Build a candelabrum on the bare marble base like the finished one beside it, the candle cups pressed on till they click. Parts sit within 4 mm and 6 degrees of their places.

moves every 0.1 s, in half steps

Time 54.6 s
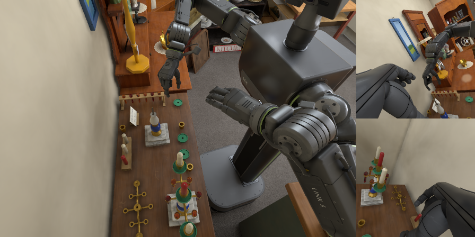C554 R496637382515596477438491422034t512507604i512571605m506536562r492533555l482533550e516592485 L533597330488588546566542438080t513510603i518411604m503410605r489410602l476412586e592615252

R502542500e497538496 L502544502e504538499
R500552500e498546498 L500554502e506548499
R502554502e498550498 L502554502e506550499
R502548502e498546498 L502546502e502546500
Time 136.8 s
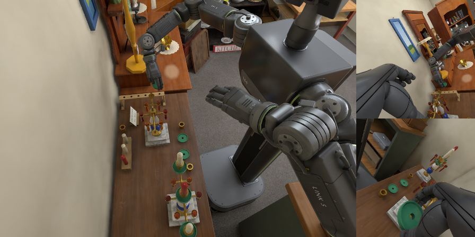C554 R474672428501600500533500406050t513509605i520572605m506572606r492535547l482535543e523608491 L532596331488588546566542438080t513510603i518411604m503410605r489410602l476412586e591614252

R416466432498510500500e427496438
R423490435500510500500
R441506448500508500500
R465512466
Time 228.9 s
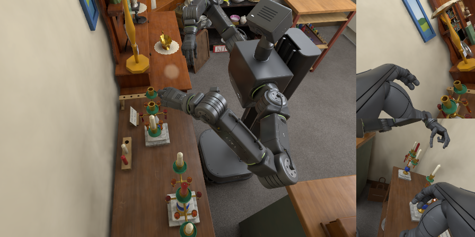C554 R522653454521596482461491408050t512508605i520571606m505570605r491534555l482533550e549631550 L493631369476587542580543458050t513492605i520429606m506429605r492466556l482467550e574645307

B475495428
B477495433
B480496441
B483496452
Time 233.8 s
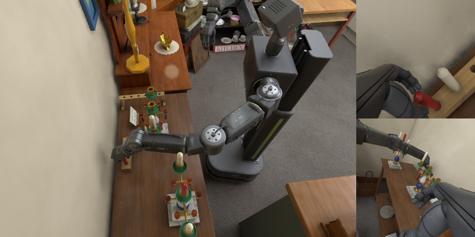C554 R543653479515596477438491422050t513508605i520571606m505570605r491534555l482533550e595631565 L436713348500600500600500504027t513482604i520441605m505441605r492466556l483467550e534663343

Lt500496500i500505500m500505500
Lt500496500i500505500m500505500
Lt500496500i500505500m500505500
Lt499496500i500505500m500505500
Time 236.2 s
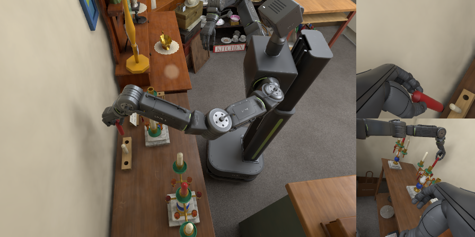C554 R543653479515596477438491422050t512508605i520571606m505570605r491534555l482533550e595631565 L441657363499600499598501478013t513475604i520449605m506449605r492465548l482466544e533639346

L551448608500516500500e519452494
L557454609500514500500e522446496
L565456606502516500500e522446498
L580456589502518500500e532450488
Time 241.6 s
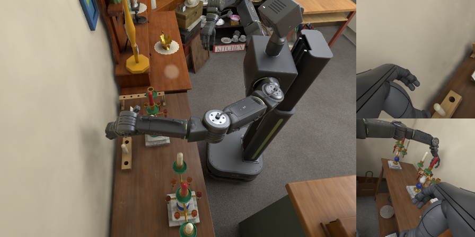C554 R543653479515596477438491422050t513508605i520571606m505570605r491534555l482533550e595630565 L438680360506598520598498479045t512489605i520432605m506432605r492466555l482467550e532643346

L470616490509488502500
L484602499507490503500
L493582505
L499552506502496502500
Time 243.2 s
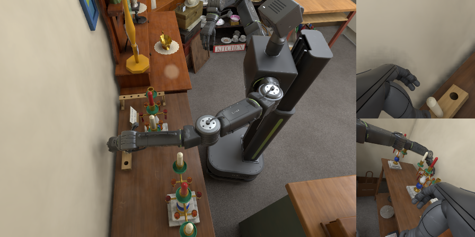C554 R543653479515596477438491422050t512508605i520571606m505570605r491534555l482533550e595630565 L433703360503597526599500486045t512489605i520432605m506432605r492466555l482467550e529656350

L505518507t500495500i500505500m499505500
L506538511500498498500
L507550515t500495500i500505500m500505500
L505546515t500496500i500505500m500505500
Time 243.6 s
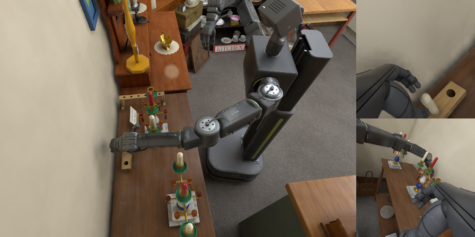C554 R543653479515596477438491422050t513508605i520571606m505570605r491534555l482533550e595630565 L434709362504597525599499487035t513485605i520437605m505437605r492466555l482467550e529658350

L504538511t500496500i500505500m500505500
L503526507t500496500i500505500m500505500e496506509
Lt500496500i500505500m500505500e497502507
Lt500495500i500505500m500505500
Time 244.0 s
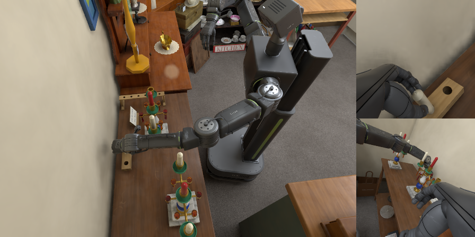C554 R543653479515596477438491422050t513508605i520571606m505570605r491534555l482533550e595631565 L434714363504597525599499487024t513480605i520443605m505443605r492466555l482467550e529660350

L504500501t500495500i500505500m500505500
Lt500495500i500506500m500505500
Lt500495500i500506500m500505500
Lt500499500i500506500m500506500
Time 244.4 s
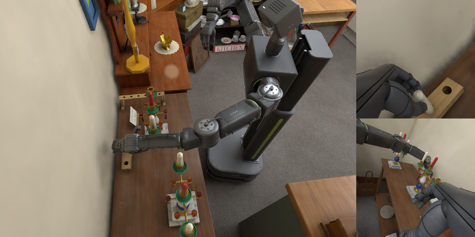C554 R543653479515596477438491422050t513508605i520571606m505570605r491534555l482533550e595631565 L434714363504597525599499487015t513476605i520449606m505448606r492466555l482467550e529660350

Lt500496499i499502499m500502499
L502498500t501490497i499503498m500502498r500500499l500500499
L502496500t501484495i499504498m500503497r500500497l501500498
L502490502t501486496m500505498
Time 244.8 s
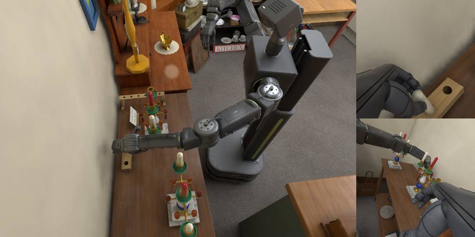C554 R543653479515596477438491422050t513508605i520571606m505570605r491534555l482533550e595631565 L434714363504597525599499487013t513475604i520449605m505448605r492466553l482467548e529660350

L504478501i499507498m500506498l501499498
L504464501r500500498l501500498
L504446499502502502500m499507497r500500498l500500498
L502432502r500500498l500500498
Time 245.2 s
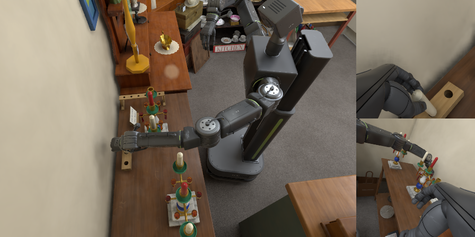C554 R543653479515596477438491422050t513508605i520571606m505570605r491534555l482533550e595631565 L434707363504596526599500486013t513474604i520449605m505448605r492466551l482467546e529658349

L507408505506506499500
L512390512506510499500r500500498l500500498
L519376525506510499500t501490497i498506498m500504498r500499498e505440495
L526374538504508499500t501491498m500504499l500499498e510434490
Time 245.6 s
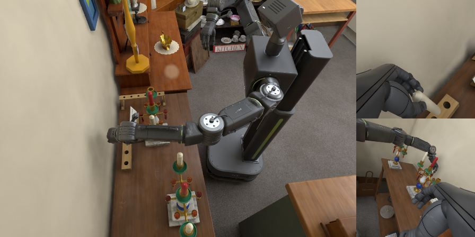C554 R543653479515596477438491422050t513508605i520571606m505570605r491534555l482533550e595631565 L436688366506596529598500482013t513475604i520449605m505449605r492466549l482467544e530650347

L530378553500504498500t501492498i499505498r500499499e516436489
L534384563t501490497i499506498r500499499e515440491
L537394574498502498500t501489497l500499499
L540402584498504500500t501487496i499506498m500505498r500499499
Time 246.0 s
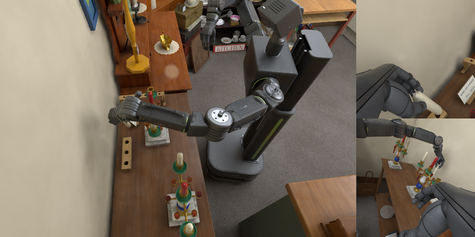C554 R543653479515596477438491422050t512508605i520571606m505570605r491534555l482533550e595631565 L441668377507596528598499480013t513475604i520449605m505449605r492465548l482465543e534639345

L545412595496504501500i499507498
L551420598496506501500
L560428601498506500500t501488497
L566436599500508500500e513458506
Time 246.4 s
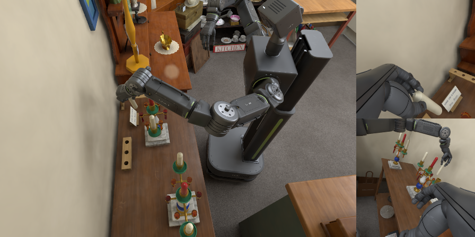C554 R543653479515596477438491422050t512508605i520571606m505570605r491534555l482533550e595631564 L449656392506597525597499478012t513474604i521449605m505449605r492464547l482465542e536631345

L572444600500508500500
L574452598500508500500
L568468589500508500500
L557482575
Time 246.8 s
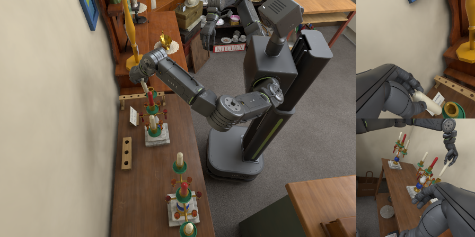C554 R543653479515596477438491422050t513508605i520571606m505570605r491534555l482533550e595631564 L463647411507597524596500473012t513474605i521449605m505449605r492464547l482465542e538624346

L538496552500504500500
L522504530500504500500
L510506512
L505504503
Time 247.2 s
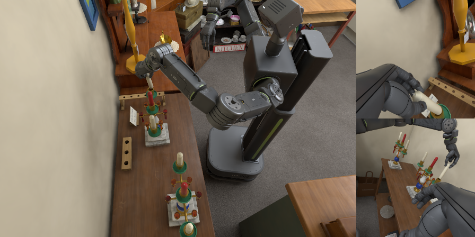C554 R543653479515596477438491422050t513508605i520571606m505570605r491534555l482533550e595631564 L467647416507597524596500471012t513474605i521449605m505449605r492464547l482465542e538623347

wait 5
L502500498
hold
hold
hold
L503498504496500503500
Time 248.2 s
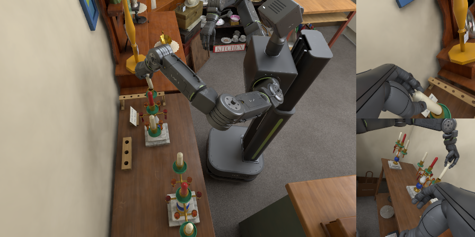C554 R543653479515596477438491422050t512508605i520571606m505570605r491534555l482533550e595631565 L467648416508597524596500471012t513474605i521449605m505449605r492464547l482465542e538624347

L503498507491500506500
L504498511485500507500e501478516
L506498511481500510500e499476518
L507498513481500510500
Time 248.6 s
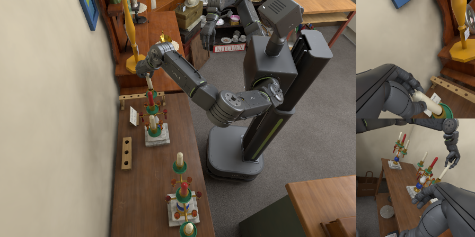C554 R543653479515596477438491422050t513508605i520571606m505570605r491534555l482533550e595631565 L467648417504598517596501471012t513474605i521449605m505449605r492464547l482465542e538621349

L506502511483500509500
L503508507487500507500
L503516504
L502526502
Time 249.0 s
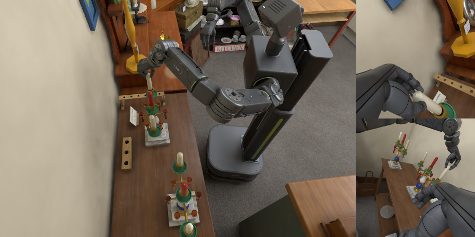C554 R543653479515596477438491422050t512508605i520571606m505570605r491534555l482533550e595631565 L467649419499600509596503471012t513474605i521449605m505449605r492464547l482465542e538619350

L502532500
L504530497i498508497
L504522497
hold
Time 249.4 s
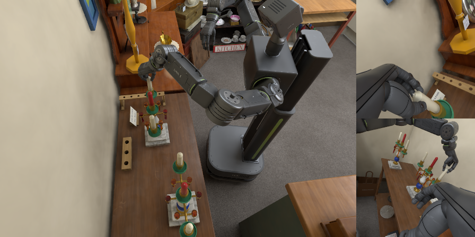C554 R543653479515596477438491422050t512508605i520571606m505570605r491534555l482533550e595631565 L467654419499600509596503471012t513475605i520449605m505449605r492464547l482465542e538621349

L502504500
hold
hold
L502498500t501494498i499504499m500503499
L502496498t499500500i500501500m500501500
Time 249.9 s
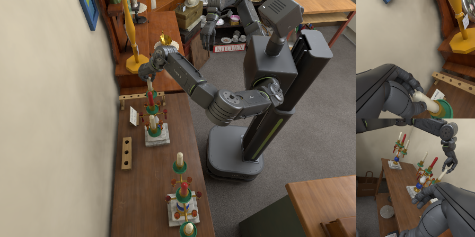C554 R543653479515596477438491422050t513508605i520571606m505570605r491534555l482533550e595631565 L467655419499600508596503471013t513475605i520449605m504449605r492464547l482465542e538621349

Lt500501500i500499500m500499500
L502494500t500501500i500498500m500498500
L502480498t500502500i500497500m500497500
L504464497t500502500i500497500m500497500
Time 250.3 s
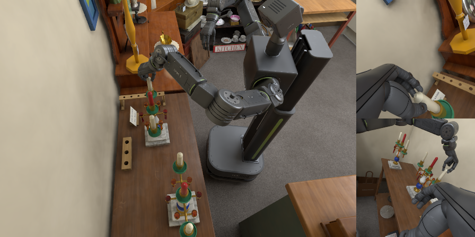C554 R543653479515596477438491422050t513508605i520571606m505570605r491534555l482533550e595631565 L467653418499600508596503471018t512477605i521447606m504446606r492464547l482465542e538621349

L509446496502504500500t500507500i500491500m500491500r500500502l500501503
L522438496504512499500t500512500i500487500m500487500r500501503e512482498
L553444498504524499500t500513500i499485500m501485500r500502504l501502505
L587454500506532499500r500501505l500501502
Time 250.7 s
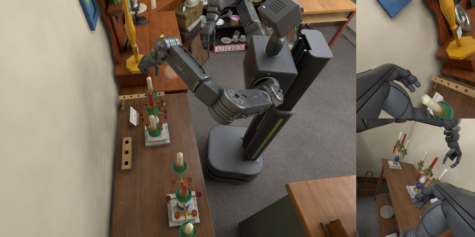C554 R543653479515596477438491422050t512508605i520571606m505570605r491534555l482533550e595630565 L472643418500599510593503462044t512489605i520432606m505432606r492466551l482467546e540618348

L612470501508538499500
L620480500510542498500l500500501
L620490500509544496500r500500502e539522448
L616500502509544494500e538524452
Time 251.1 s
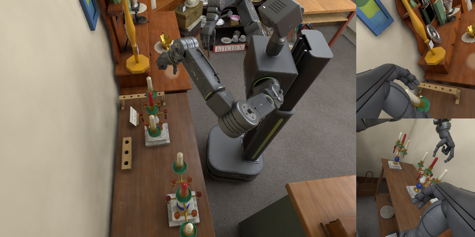C554 R543653479515596477438491422050t512508605i520571606m505570605r491534555l482533550e595631565 L493640418504599515580505441050t512492605i520429606m505429606r492466554l482467548e547622338

L616510502507544495500l500500501
L616518502507544495500l500500501
L618526502507542495500l500500501
L618534502509542492500l501500502
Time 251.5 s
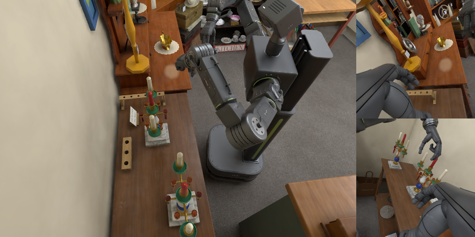C554 R543653479515596477438491422050t512508605i520571606m505570605r491534555l482533550e595631564 L513643418511598517563507422050t512492605i520429606m505429606r492466555l482467549e553627330

L619542504509540492500e534536463
L613548503507538493500
L592542503505534495500
L567532501505528495500
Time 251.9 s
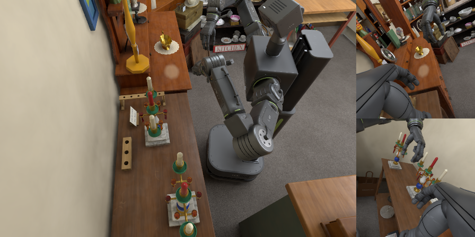C554 R543653479515596477438491422050t513508605i520571606m505570605r491534555l482533550e595631565 L532651419517597518544508411050t512492605i520429606m505429606r492466555l482467550e558633324

L539520501503520495500
L520510500503512495500
L508504500502506498500
hold
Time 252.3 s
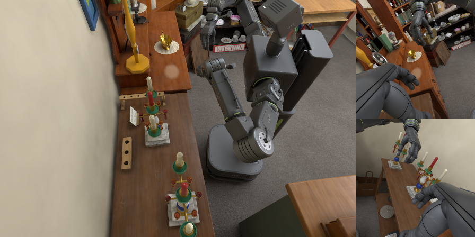C554 R543653479515596477438491422050t513508605i520571606m505570605r491534555l482533550e595631565 L535653419520596518538509408050t512492605i520429606m505429606r492466555l482467550e559636323

hold
hold
hold
hold
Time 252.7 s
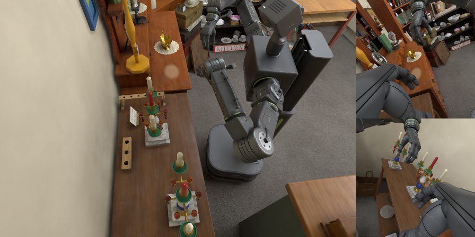C554 R543653479515596477438491422050t513508605i520571606m505570605r491534555l482533550e595631565 L535653419521596518538509408050t512492605i520429606m505429606r492466555l482467550e559636323

hold
hold
hold
hold
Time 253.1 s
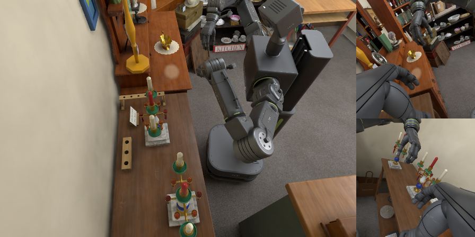C554 R543653479515596477438491422050t512508605i520571606m505570605r491534555l482533550e595631565 L535653419521596518538509408050t512492605i520429606m505429606r492466555l482467550e559636323

done
